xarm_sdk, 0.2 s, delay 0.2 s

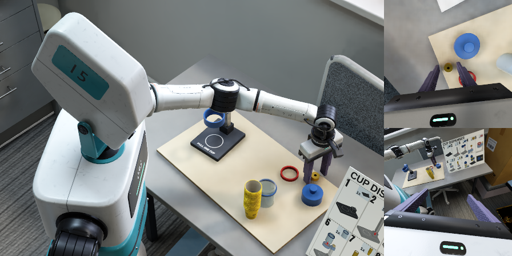R 254 -276 362, 49 61 -63, 57 -77 -31, 128. L 605 375 28, 0 0 -100, -78 -62 0, 55. Base. Camera 428 -928 1590, -11 68 -73, 99 14 -2
right.set_servo_cartesian([254.2, -275.7, 362.4, -153.9, -45.9, 17.1])
right.set_gripper_position(850)
left.set_servo_cartesian([605.4, 374.7, 27.9, -179.8, 0.0, -51.7])
left.set_gripper_position(367)
base.move(0.0, 0.0, 0.0)

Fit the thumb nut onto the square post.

left.set_servo_cartesian([605.3, 374.8, 28.1, -179.8, 0.0, -51.7])
left.set_gripper_position(110)
base.move(-0.3, 0.0, 0.0)
